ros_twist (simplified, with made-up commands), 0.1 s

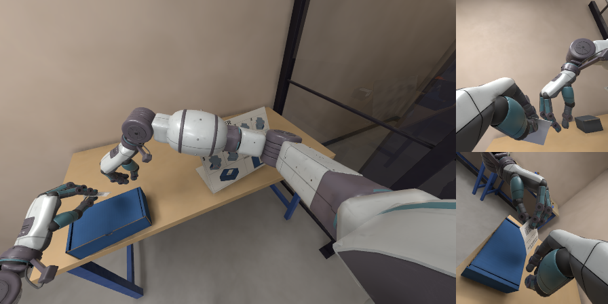R 638 137 176, 20 -1 -98, 8 100 1, 7, tips 21 44 153, 30 71 154, 6 72 154. L 568 235 214, 66 -50 -57, -68 -7 -73, 0, tips 21 -51 153, 30 -65 154, 6 -73 154. Base. Head -25 42. Camera 122 -37 662, 67 -31 -67, -42 -91 0

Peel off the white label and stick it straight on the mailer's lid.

right_twist: {linear: {x: 0.007, y: 0.005, z: -0.004}, angular: {x: 0.00, y: 0.00, z: 0.00}}
right_gripper: {position: 0.007}
right_thumb: {thumb_x: 0.000, thumb_y: 0.000, thumb_z: 0.000}
right_index: {index_x: 0.000, index_y: 0.000, index_z: 0.000}
right_middle: {middle_x: 0.000, middle_y: 0.000, middle_z: 0.000}
left_twist: {linear: {x: 0.002, y: 0.007, z: -0.003}, angular: {x: 0.00, y: 0.00, z: 0.00}}
left_gripper: {position: 0.000}
left_thumb: {thumb_x: 0.000, thumb_y: 0.000, thumb_z: 0.000}
left_index: {index_x: 0.000, index_y: 0.000, index_z: 0.000}
left_middle: {middle_x: 0.000, middle_y: 0.000, middle_z: 0.000}
cmd_vel: {linear: {x: 0.000, y: 0.000}, angular: {z: 0.00}}
head: {pan: 0.00, tilt: 0.00}
